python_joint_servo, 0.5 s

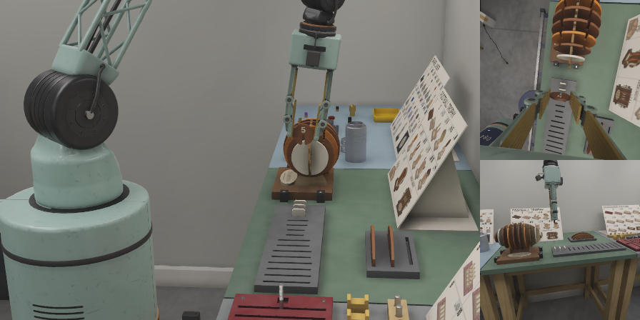R joints 44 31 115 8 40 -50, 510 -423 213, -1 14 -99, -1 -99 -14, 53. Torso joints 230. Base. Camera -1321 -517 700, 95 13 -29, 13 -99 -3
arm.servo_j([0.770, 0.544, 2.005, 0.142, 0.703, -0.872])
arm.gripper.move(0.053)
torso.move(0.230)
base.move(0.000, 0.000, 0.000)

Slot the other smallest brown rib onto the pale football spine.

arm.servo_j([0.708, 0.611, 1.849, 0.155, 0.781, -0.813])
arm.gripper.move(0.043)
